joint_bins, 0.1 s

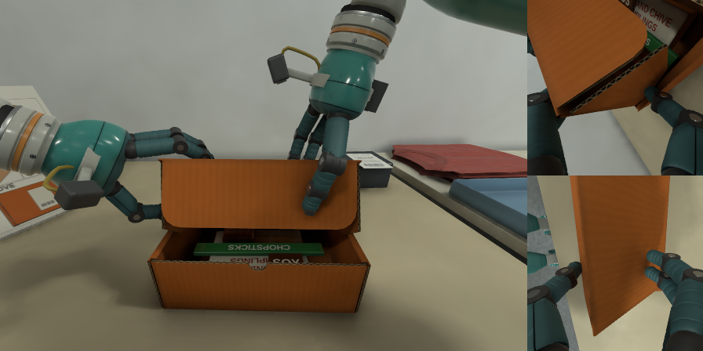R joints 72 42 -47 104 81 -93 71, 447 -53 156, -2 26 -97, 100 -1 -2, 79, tips 0 -50 146, 12 46 146, -12 46 147. L joints 68 76 -77 123 41 -15 25, 470 106 137, 48 -70 -53, -11 55 -82, 74, tips 0 46 145, 12 -43 147, -12 -46 146. Torso joints 469. Base. Head 0 24. Camera 200 0 274, 91 0 -41, 0 -100 0

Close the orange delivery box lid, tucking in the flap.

126 129 127 132 124 130 129 129 128 129 128 128 128 128 128 128 128 128 128 128 128 128 128 128 160 128 128 128 128 127 129 128 128 128 128 128 128 128 128 128
